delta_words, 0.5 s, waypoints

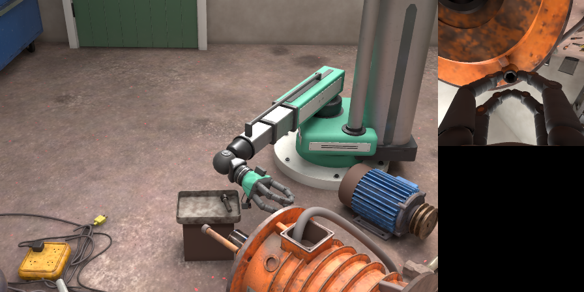R 179 875 1142, 68 13 -72, 66 31 68, 19, tips 18 -18 146, 18 17 146, -18 6 144, -18 -5 144. Camera 1184, 0 51 86, 100 1 0

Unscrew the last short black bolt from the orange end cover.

R right 4 down 5 away 6 tipnear 19 ccw 4 tipleft 22 close 16t500522489i500466481m500473483r500527483
